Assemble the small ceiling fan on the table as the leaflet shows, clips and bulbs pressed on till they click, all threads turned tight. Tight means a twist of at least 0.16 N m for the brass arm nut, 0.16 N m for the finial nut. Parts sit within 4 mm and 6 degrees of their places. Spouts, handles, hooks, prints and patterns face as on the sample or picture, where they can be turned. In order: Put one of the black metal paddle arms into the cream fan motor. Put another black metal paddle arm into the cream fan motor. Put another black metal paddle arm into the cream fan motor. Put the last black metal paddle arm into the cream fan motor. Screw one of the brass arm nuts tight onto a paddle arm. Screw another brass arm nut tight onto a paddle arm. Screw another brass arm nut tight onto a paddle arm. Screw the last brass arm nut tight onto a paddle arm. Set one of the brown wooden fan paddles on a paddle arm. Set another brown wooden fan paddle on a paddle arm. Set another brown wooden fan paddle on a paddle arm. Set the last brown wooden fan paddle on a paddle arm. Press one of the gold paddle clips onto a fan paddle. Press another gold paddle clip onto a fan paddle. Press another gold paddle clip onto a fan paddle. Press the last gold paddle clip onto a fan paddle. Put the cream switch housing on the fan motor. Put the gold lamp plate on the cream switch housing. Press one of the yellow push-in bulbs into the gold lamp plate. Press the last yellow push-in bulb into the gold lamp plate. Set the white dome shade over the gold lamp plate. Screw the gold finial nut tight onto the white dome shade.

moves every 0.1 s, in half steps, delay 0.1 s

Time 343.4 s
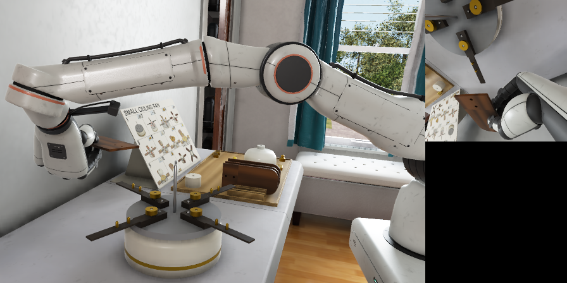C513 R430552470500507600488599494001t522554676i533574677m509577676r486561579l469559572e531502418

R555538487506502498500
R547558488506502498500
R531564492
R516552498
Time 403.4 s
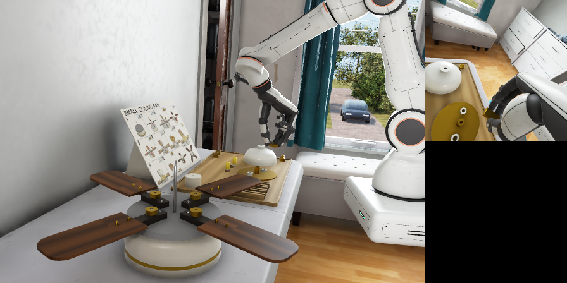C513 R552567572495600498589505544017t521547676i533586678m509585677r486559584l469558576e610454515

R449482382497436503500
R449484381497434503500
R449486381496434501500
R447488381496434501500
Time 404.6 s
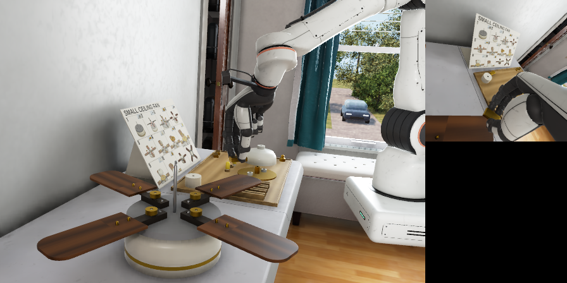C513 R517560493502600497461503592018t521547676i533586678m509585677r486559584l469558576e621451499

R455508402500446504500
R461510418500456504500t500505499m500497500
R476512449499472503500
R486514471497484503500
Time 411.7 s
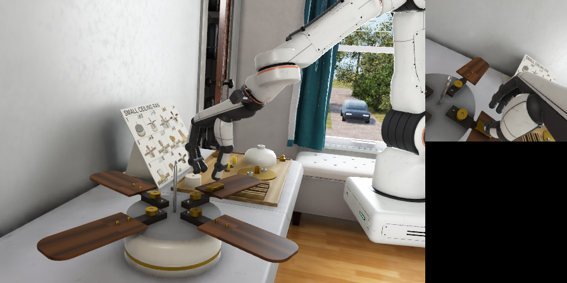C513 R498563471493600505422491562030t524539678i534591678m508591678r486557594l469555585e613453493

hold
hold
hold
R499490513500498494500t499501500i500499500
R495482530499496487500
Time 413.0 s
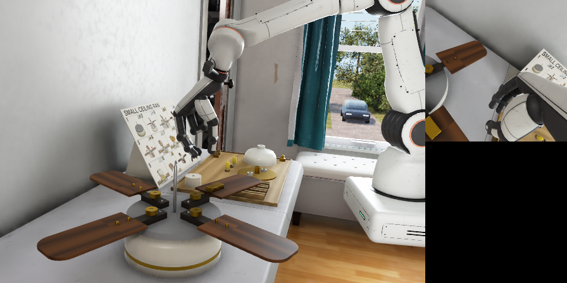C513 R494559504530595493413530539026t521543677i534590678m508591678r486557594l469555585e603456503

R487514625483474511500
R490518627486476519500
R491524624492480524500
R493532619501486530500
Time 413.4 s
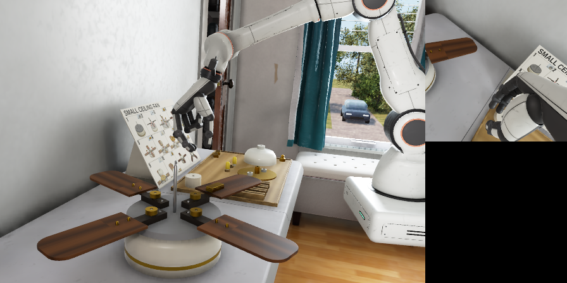C513 R490562530528595485406530516026t521543677i534590678m508591678r486557594l469555585e599458513

R495540612508490531500m500499500
R496550605515494528500
R497560589518498523500
R499564563516500518500
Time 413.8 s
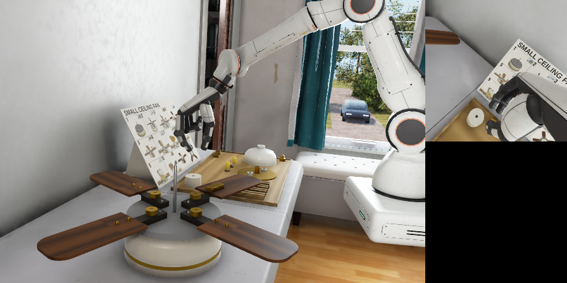C513 R487571556509599491401509508026t521543677i534590678m508590678r486557594l469555585e598460522

R499558537513502512500
R503542514
R503526501
hold
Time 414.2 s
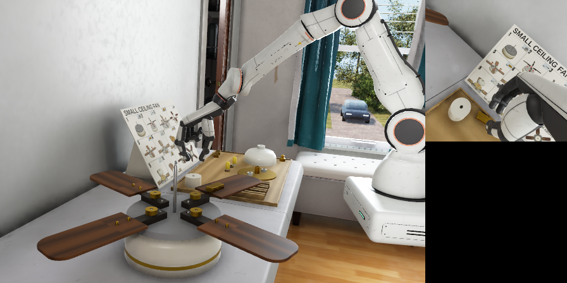C513 R486583567500600499400500509026t521543677i534590678m508590678r486557594l469555585e595462526

hold
hold
hold
hold
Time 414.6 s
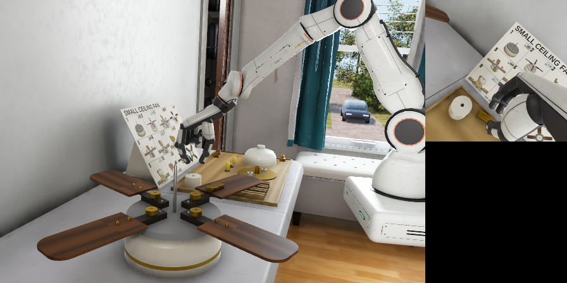C513 R486585566500600500400500509026t521543677i534590678m508590678r486557594l469555585e594463526

hold
R502498495
hold
hold
hold
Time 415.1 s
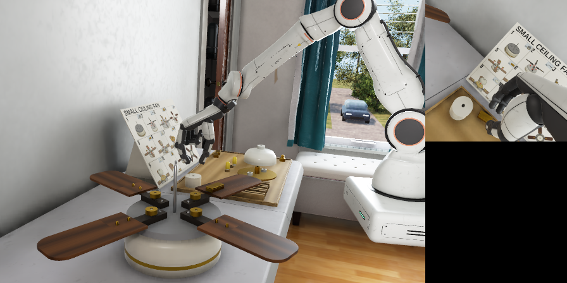C513 R486585566500600500400500509026t521543677i534590678m508590678r486557594l469555585e594463526

R494510500
R487524501
R487540501
R492544501503500501500
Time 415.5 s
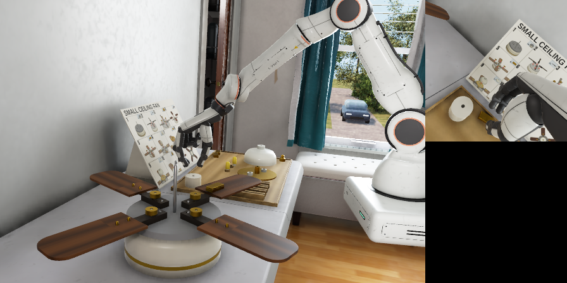C513 R484588566500600499400500509026t521543677i534590678m508590678r486557594l469555585e592464527

R498538501
R504526499
R511512500
R516504498
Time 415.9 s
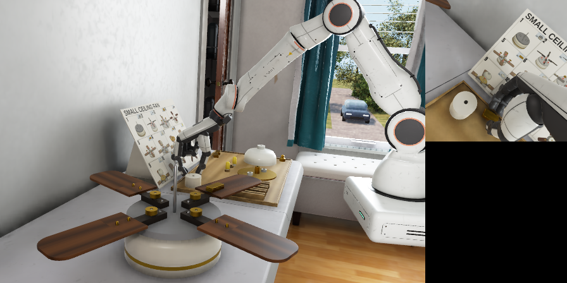C513 R484596566500600500400500509026t521543677i534590678m508590678r486557594l469555585e588467529

R519502499
R516504498
R511504500
R506506500
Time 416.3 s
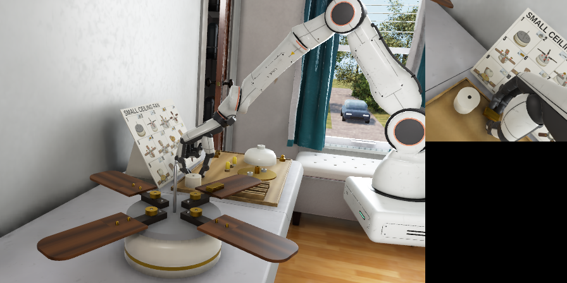C513 R487597566500600501400500508026t521543677i534590678m508590678r486557594l469555585e589466529

hold
R502504499m501501500
R502504499
hold
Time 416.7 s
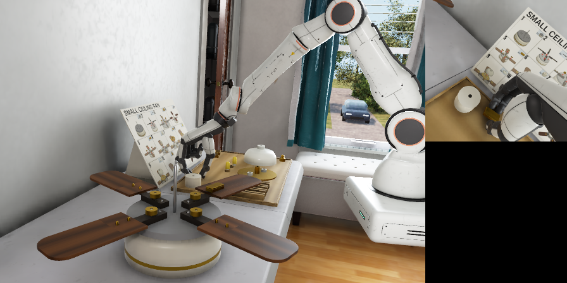C513 R487597566500600501400499509026t521543676i534590678m509589677r486557594l469555585e589466529

Rt500502500i500497500m500498501
Rt500504500i500495500m500496501
hold
Ri499497499m500499499l501500499
Rt501507499i499496499m500498499r499500496l501501497
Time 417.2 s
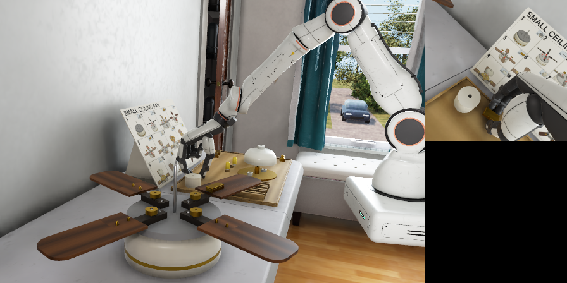C513 R487597566500600501400499509022t521543677i534587679m509586678r486557594l469555585e589466529

Rl501501496
Rr500500496
Rt501506498m500498499r500500496l500500496
Ri500498499r500500496
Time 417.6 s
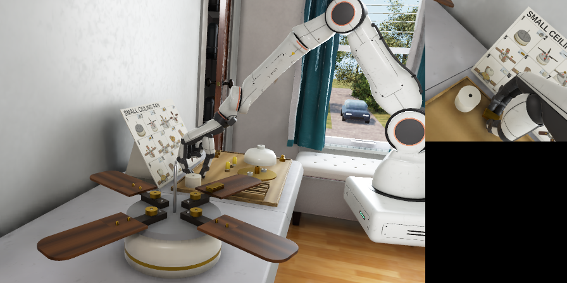C513 R488597566500600500400500509019t521545677i533585678m509585678r486557590l470556581e589466529

Rr500501496l500501497
Rr500501497l500501497
R499502498r500502498
R499498498r499502498
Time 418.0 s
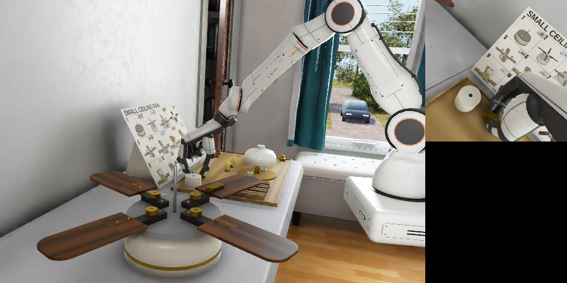C513 R488597566500600500400500509018t521545676i534584677m509585677r486558585l469557577e589466529

R500488500
R500476500
R500456500
R500446500
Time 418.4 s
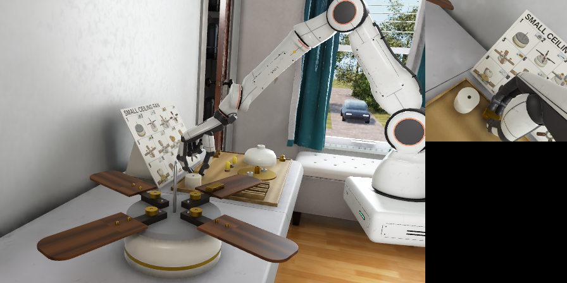C513 R487594566500600501400500509017t521546676i534585677m509585677r485559584l469558576e590466528

R500450500
R502464499
R502480499
hold
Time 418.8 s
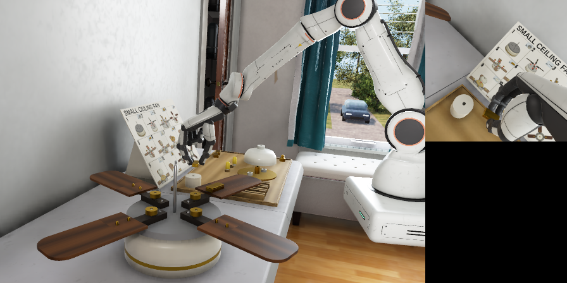C513 R487585566499600501400499509017t521546676i534585677m509585677r485559584l469558576e595462526

hold
hold
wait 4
R502482495500498500500
R499462487500496500500
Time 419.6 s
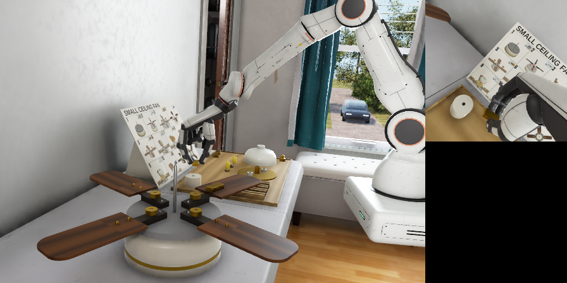C513 R487585566500600501400500508017t521546676i534585677m509585677r485559584l469558576e595462526

R490438459498488501500
R480430428498480501500
R473434405501474502500
R472446391501470502500
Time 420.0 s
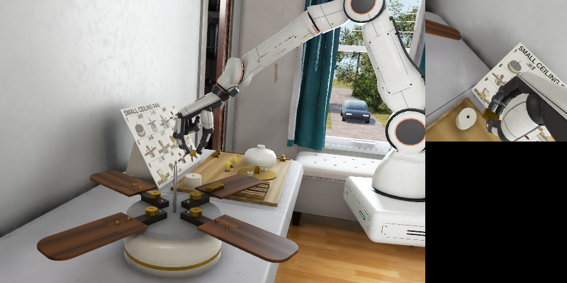C513 R484572555499600500400499498017t521546676i534585677m509585677r485559584l469558576e599459522

R468456381498468501500
R468464381498468501500
R468472380498468501500
R466476376496468501500
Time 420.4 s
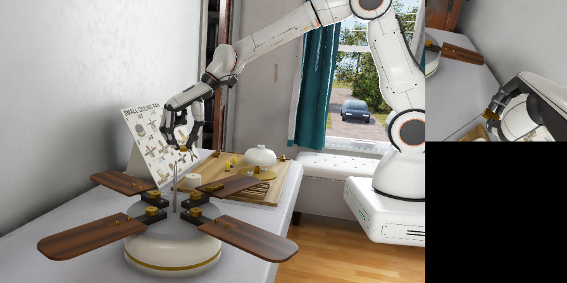C513 R477563530498600501403499474017t521546676i534585677m509585677r485559584l469558576e599458515

R464482377496468501500
R466484376498466501500
R466488376498466501500
R465492374499466503500
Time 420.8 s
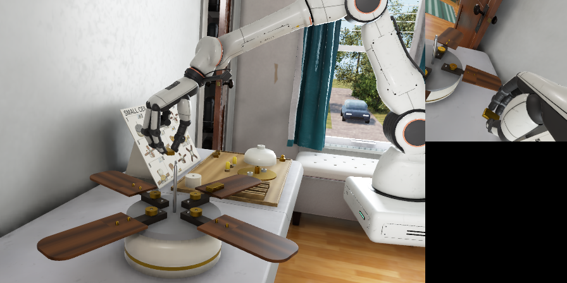C513 R469560503499600501413499451017t521546676i534585677m509585677r485559584l469558576e593460510

R467498378499468503500
R468500380496470501500
R472506395496474501500
R478512416499478503500
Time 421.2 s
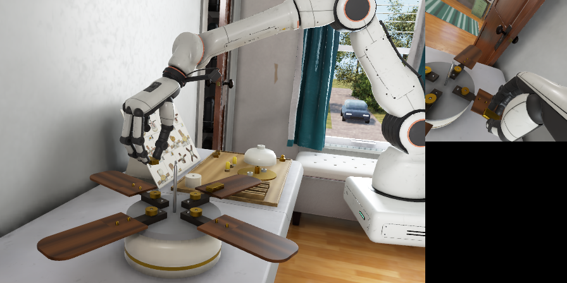C513 R461559477498600501427499432017t521546676i534585677m509585677r485559584l469558576e583466504

R484516444499484503500
R491516471
R496508491496498501500
R502502499
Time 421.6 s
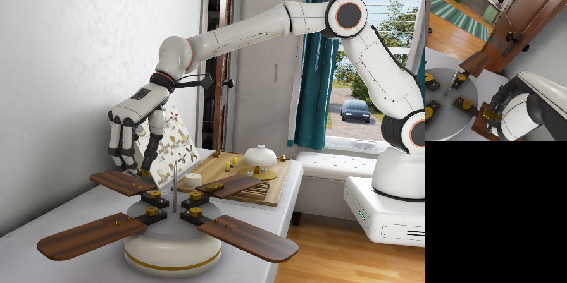C513 R458563466498600501433499425017t521546676i534585677m509585677r485559584l469558576e577471500

hold
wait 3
R501498502
R501496504
R501496504
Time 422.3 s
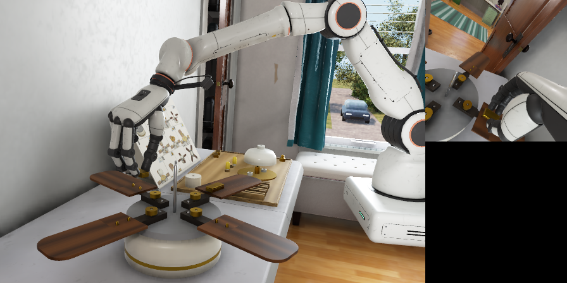C513 R458563466497600500434498425017t521546676i534585677m509585677r485559584l469558576e577471500

hold
hold
R499512496
R495526493
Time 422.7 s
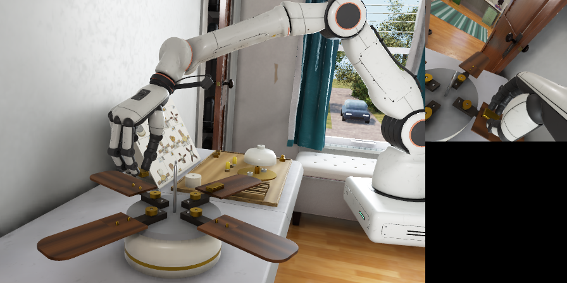C513 R457563466497600500434498425017t521546676i534585677m509585677r485559584l469558576e577471500

R496530495499500503500
R500524500499500503500
R503520501
R501514502
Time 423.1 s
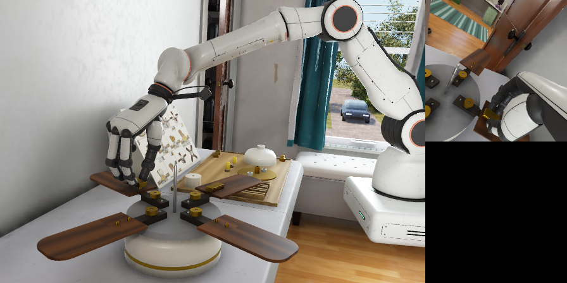C513 R457569465497600500434498425017t521546676i534585677m509585677r485559584l469558576e575473500

R503506501
R503500501
hold
hold
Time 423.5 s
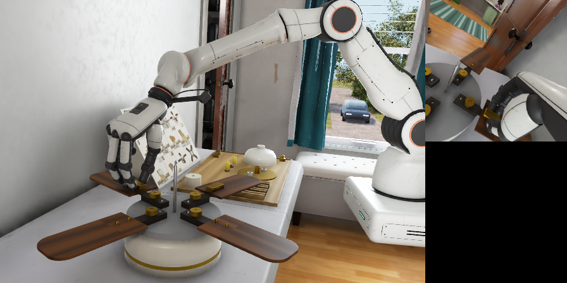C513 R456571465497600500434498425017t521546676i534585678m509585677r485559584l469558576e574473500

Rt500504500i499497500m499498500
Rt500502500i500499500m500499500
Rt500500499i500500499m501500500
Rt500499500i500501500m501501500
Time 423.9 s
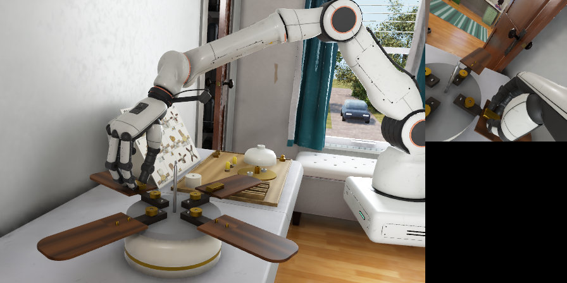C513 R456571465497600500434498425018t521546677i534585678m509585678r485559584l469558576e574473500

Rt500498500i500502500m500502500
Rt500498500i500503500m499503500
Rt500497500i500503500
Ri500503500m500502500
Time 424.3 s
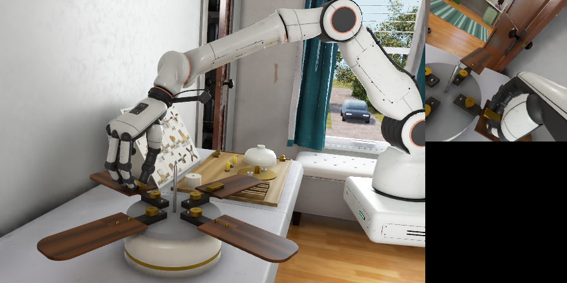C513 R456571465497600500434498425021t521545676i534587677m509588678r485559584l469558576e574473500

Rt501497500
Rt501497500i500502500
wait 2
Ri501501501
hold
Rt500498501i500502501m500502500r500498510l501498509
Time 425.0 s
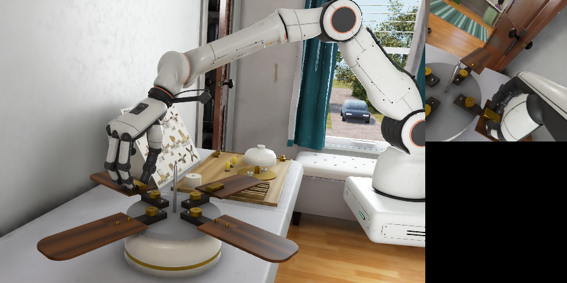C513 R456571465497600500434498425026t522542676i534589677m509589678r485559584l469558576e574473500

R503492501t500502501i499500500m499500500r500498509l501498508
R503482501t500506499i499497499m499498499r500499504l501499503
R501476502t501508499r500500496l501501496
R501476502t500498500i500502500m500502500r500500502l500500502
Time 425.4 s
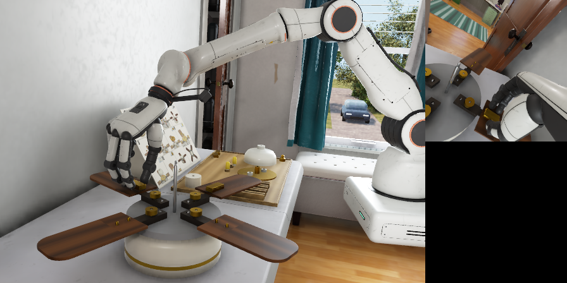C513 R457569465497600500434498425024t522544676i533589678m509589677r486557592l470555583e575473500

R496482495498500501500r500500503l500500503
R488486485494500502500t499494501r500500503l500500503
R486494480491500504500r500500502l501500501
R487502484491500504500
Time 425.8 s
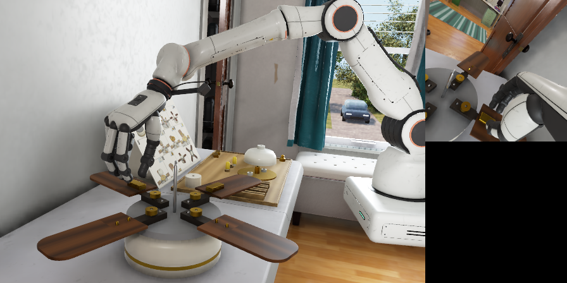C513 R455566463496600498434496425027t521543676i533591678m509591677r486557593l469556584e574473500

R492508490
R497512497496500501500
R502516499
R503524501
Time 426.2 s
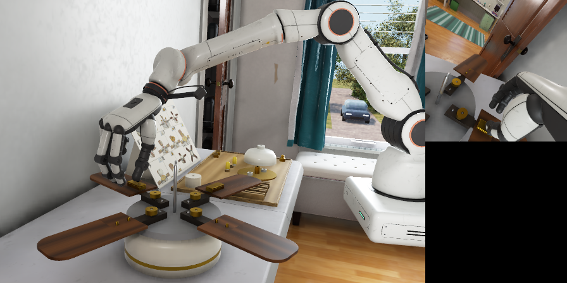C513 R452567460494600494434492425028t521542676i533591678m509591677r486557594l470555585e572475499

R503532501
R503542501
R504542499t499499501
R503542497
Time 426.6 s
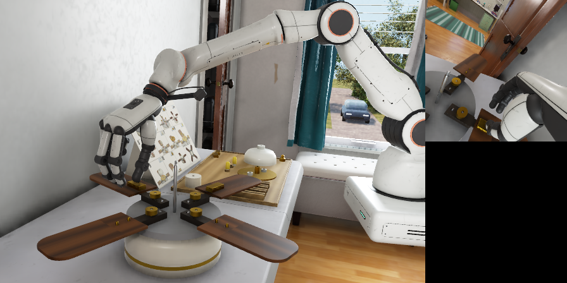C513 R453568461494600494434492426027t522543676i533591678m509591677r486557594l470555585e572475499

Rt499498502
hold
Rt499497502
R501536497t498496502
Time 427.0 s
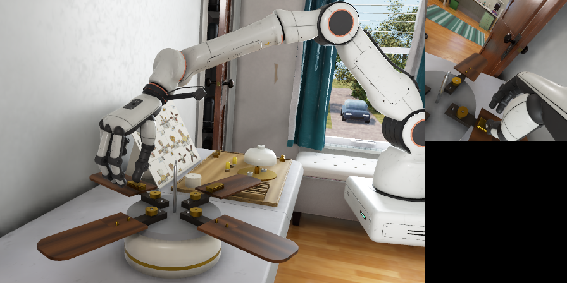C513 R453568461495600495434493426026t522544676i533591678m509591677r486557594l470555585e572475499

R502524499
R502508499
R503486501t498495501
R503474503t499495501
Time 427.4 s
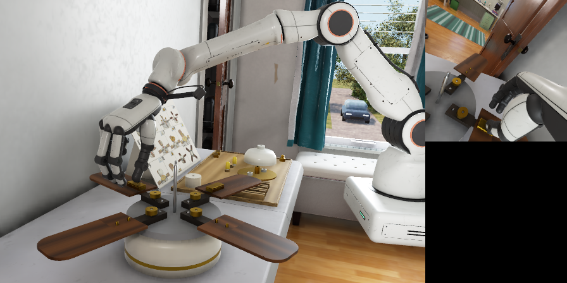C513 R453567461495600495434493425026t521544677i533591678m509591677r486557594l470555585e572475499

R501468504t500498500
R503478503t501501499
Rt501502499
Rt501502499
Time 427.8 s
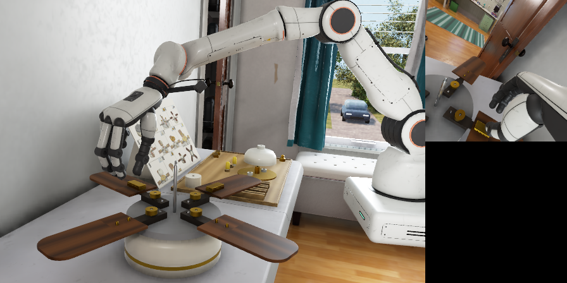C513 R453563461494600494434491425030t520540677i533591678m509591677r486557594l470555585e574474500

hold
hold
R504494511
R508486527500502500500
R519482559502508499500
